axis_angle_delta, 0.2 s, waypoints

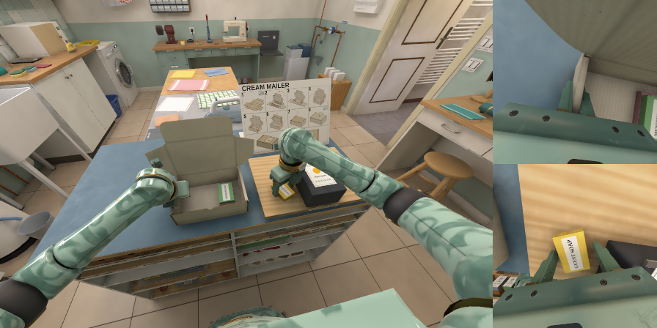R 461 -218 36, 0 -1 -100, 36 -93 1, 67. L 516 152 29, 50 1 -86, 0 -100 -1, 9. Base. Head -12 46. Camera 142 -16 524, 68 -14 -72, -20 -98 0

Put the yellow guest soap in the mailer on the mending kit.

right position: -0.1 0.0 0.0; gripper: 6.4
left position: 0.0 0.0 -0.2; rotation: 0.61 0.79 0.05 0.5; gripper: 0.8
base: 0.0 0.0 0.0
